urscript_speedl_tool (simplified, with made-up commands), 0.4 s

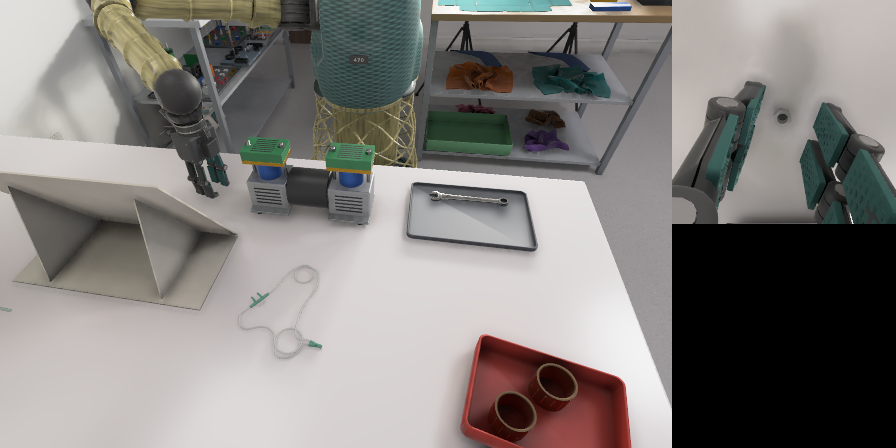R -330 565 717, 0 100 0, 49 0 87, 39. Base. Camera 603, -4 71 71, 100 5 0

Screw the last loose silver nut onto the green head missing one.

speedl(in_tool([0.000, 0.000, 0.048, 0.00, 0.00, 0.00]), a=5)
rq_move(204)
set_base([0.000, 0.000, 0.000])
